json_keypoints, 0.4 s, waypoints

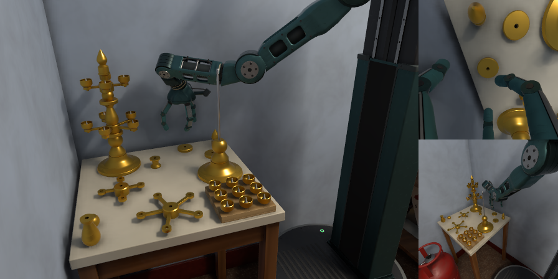R 510 -280 818, 0 0 -100, 69 73 0, 91, tips 0 -78 153, 19 11 152, -54 31 153. Base. Camera 717 812 1252, -24 -88 -41, -96 28 -3
{"arm": {"points": [509.9, -280.6, 937.7, 471.6, -320.6, 817.7, 547.6, -240.0, 817.7], "thumb": [0.0, -77.5, 152.7], "index": [18.8, 10.9, 152.4], "middle": [-53.6, 30.9, 152.8]}, "base": [0.0, 0.0, 0.000]}

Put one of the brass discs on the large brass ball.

{"arm": {"points": [509.8, -280.1, 876.2, 471.8, -320.3, 756.2, 547.6, -239.7, 756.2], "thumb": [0.0, -77.3, 152.7], "index": [18.9, 10.9, 152.4], "middle": [-54.0, 31.0, 152.6]}, "base": [-0.1, 0.0, 0.000]}
